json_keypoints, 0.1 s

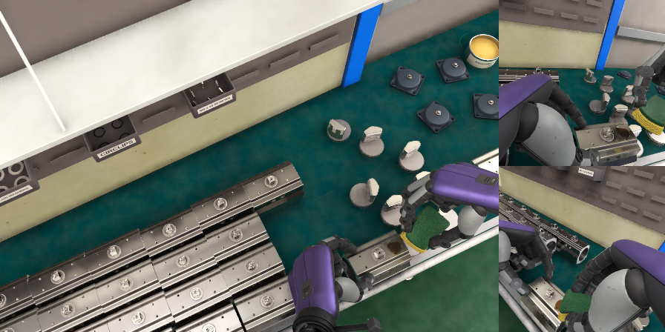R 541 -301 189, -7 39 -92, 96 28 5, 43, tips 26 44 219, 42 112 220, 11 114 220, -17 71 113, -38 69 102. L 560 -144 114, -6 -71 -70, -100 8 1, 33, tips 27 -40 218, 27 -121 220, 11 -77 129, -17 -71 115, -37 -68 104. Camera 420 196 1322, 38 -18 -91, -50 -87 -3
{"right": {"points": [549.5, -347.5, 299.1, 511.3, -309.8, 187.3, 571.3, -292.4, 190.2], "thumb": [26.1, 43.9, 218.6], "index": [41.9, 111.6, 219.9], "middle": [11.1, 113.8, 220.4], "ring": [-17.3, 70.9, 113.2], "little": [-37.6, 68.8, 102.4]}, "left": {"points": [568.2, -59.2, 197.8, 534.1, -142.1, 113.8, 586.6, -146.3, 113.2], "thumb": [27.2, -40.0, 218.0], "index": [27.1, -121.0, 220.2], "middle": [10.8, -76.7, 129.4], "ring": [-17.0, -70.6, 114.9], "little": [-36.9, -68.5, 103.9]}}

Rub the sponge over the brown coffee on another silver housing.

{"right": {"points": [549.8, -347.6, 299.1, 518.9, -307.7, 187.7, 564.2, -294.6, 189.8], "thumb": [26.2, 50.5, 217.5], "index": [41.3, 107.9, 219.1], "middle": [10.9, 109.8, 219.2], "little": [-36.5, 69.0, 101.7]}, "left": {"points": [567.1, -60.3, 191.6, 539.0, -143.1, 107.3, 576.3, -146.2, 106.3], "thumb": [26.4, -47.6, 217.1], "index": [27.1, -112.6, 218.5], "middle": [10.7, -75.5, 123.9], "ring": [-17.0, -70.6, 110.2], "little": [-35.9, -68.5, 98.9]}}
